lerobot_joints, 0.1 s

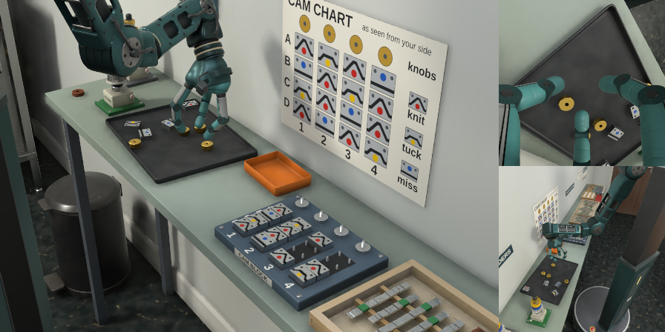R joints -64 17 79 -31 -110 -94, 252 297 82, -26 -10 -96, -82 55 16, 47, tips 0 -32 152, 28 16 153, -28 16 152. Torso joints 824. Base. Camera 462 -976 729, -7 86 -50, 100 7 -1
{"j1.pos": -64.2, "j2.pos": 17.1, "j3.pos": 79.1, "j4.pos": -30.9, "j5.pos": -109.6, "j6.pos": -94.5, "grip.pos": 32, "thumb_x.pos": 0.0, "thumb_y.pos": -31.9, "thumb_z.pos": 152.0, "index_x.pos": 27.7, "index_y.pos": 16.0, "index_z.pos": 152.8, "middle_x.pos": -27.7, "middle_y.pos": 16.0, "middle_z.pos": 152.2, "t1.pos": 823.6, "forward.pos": 0.0, "left.pos": 0.0, "turn_left.pos": 0.0}

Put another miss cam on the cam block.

{"j1.pos": -71.9, "j2.pos": 21.0, "j3.pos": 72.5, "j4.pos": -29.7, "j5.pos": -110.0, "j6.pos": -90.1, "grip.pos": 32, "thumb_x.pos": 0.0, "thumb_y.pos": -32.2, "thumb_z.pos": 152.2, "index_x.pos": 27.9, "index_y.pos": 15.5, "index_z.pos": 152.8, "middle_x.pos": -27.7, "middle_y.pos": 15.8, "middle_z.pos": 153.0, "t1.pos": 823.6, "forward.pos": 0.2, "left.pos": 0.0, "turn_left.pos": 0.0}
